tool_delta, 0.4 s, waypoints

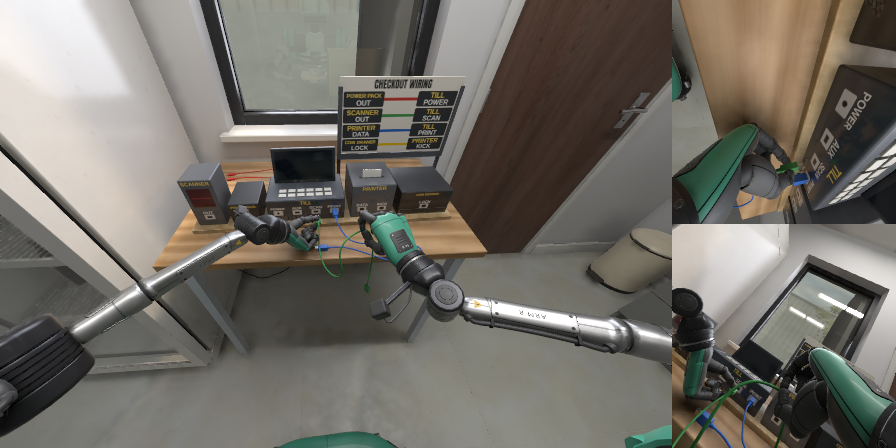R 66 351 372, -36 56 74, -25 -83 50, 0, tips 18 39 107, 20 51 108, 7 45 63, -10 43 56, -22 42 51. L -54 442 495, 66 4 75, -1 -100 6, 0, tips 15 -37 124, 17 -57 125, 6 -45 63, -10 -43 55, -22 -42 51. Base. Head -6 34. Camera 1293, 1 67 74, 100 -1 0

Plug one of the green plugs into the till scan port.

R498485518509500500500t501510494i501490493m500500500r500500500l500500500 L511500505501495502500t501490497i501510496m500500500r500501500l501500500 B500500500
